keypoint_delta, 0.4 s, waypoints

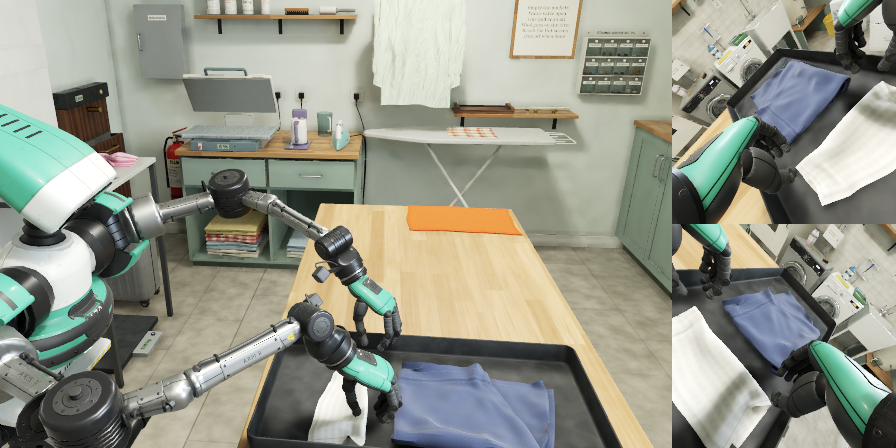R 56 650 785, -3 100 3, 98 2 18, 23, tips 15 28 125, 21 66 125, 4 65 125, -13 66 121, -28 67 109. L 78 652 991, -4 100 -3, -91 -2 40, 22, tips 15 -28 124, 21 -66 125, 4 -66 125, -13 -66 122, -28 -68 109. Base. Camera 879, 0 37 93, 100 0 0

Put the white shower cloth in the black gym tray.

R424436504542504498541490496t500500500i500500500m500500500r500500500l500500500 L432430540549505492548488493t500500500i501499500m500500500r500500500l500500500
